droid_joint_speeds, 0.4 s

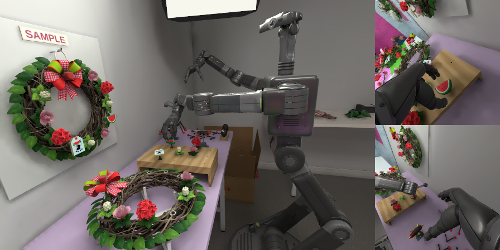R joints 106 53 -66 68 -66 90 -171, 501 -291 376, -21 43 -88, 90 43 0, 96, tips 15 -12 123, 21 106 124, 4 106 125, -13 107 122, -28 104 102. L joints 88 -6 -91 48 58 -110 123, 574 30 72, 0 0 -100, -27 -96 0, 62, tips 15 -8 124, 24 -85 125, 7 -85 125, -10 -40 66, -21 -39 59. Torso joints 365. Base. Camera 170 911 404, 31 -91 -27, -95 -30 -7

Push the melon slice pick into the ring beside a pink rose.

[0.00, 0.00, 0.00, 0.00, 0.00, 0.00, 0.00, 0.00, 0.000, 0.000, 0.000, 0.000, 0.000, 0.000, 0.000, 0.000, 0.000, 0.000, 0.000, 0.000, 0.000, 0.000, 0.000, -0.10, -0.03, -0.02, -0.08, -0.05, 0.07, 0.02, 0.63, 0.000, -0.031, 0.000, 0.000, 0.035, 0.000, -0.001, 0.034, 0.000, 0.000, 0.000, 0.000, 0.000, 0.000, 0.000, 0.000, 0.000, 0.000, 0.000]
